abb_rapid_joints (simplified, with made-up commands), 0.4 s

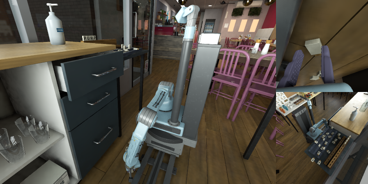R joints -90 88 -14 90 -150 -14 -68, 175 431 41, 15 -14 -98, 71 70 1, 37. Torso joints 53. Base. Camera -127 988 982, 37 -83 -42, -91 -42 3
MoveAbsJ [-90.3,88.1,-14.1,89.5,-150.5,-13.8,-68.2], v10, fine, tool0;
g_MoveTo 36.8;
Set_torso [53.2];
Set_base [0.0,0.0,0.0];

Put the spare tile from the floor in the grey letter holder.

MoveAbsJ [-90.0,88.8,-14.0,89.1,-150.5,-13.5,-68.4], v10, fine, tool0;
